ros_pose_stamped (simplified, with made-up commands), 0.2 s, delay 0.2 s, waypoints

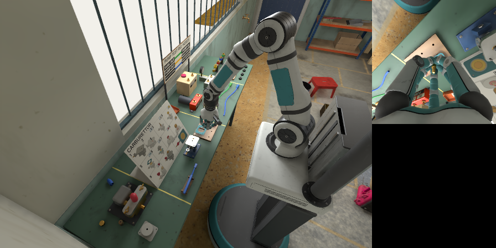R 433 -137 98, 0 0 -100, 100 -7 0, 4, tips 0 -10 147, 9 -3 147, 6 8 147, -6 9 147, -10 -3 147. Base. Camera 236 612 935, 28 -62 -73, -92 -40 -1
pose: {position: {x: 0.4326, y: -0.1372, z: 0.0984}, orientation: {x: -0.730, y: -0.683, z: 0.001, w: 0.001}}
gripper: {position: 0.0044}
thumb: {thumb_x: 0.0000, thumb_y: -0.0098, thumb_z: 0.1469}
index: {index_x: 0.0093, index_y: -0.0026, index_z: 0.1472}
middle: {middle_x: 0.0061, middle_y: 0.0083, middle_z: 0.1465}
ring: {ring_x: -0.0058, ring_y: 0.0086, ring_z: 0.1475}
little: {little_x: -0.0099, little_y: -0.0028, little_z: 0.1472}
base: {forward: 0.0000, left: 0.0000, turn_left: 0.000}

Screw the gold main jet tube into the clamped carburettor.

pose: {position: {x: 0.4477, y: -0.1004, z: 0.1281}, orientation: {x: -0.731, y: -0.683, z: 0.001, w: 0.001}}
gripper: {position: 0.0000}
thumb: {thumb_x: 0.0000, thumb_y: 0.0039, thumb_z: 0.1389}
index: {index_x: -0.0099, index_y: 0.0037, index_z: 0.1336}
middle: {middle_x: -0.0046, middle_y: -0.0065, middle_z: 0.1341}
ring: {ring_x: 0.0069, ring_y: -0.0093, ring_z: 0.1336}
little: {little_x: 0.0096, little_y: 0.0035, little_z: 0.1335}
base: {forward: -0.0003, left: 0.0004, turn_left: 0.000}
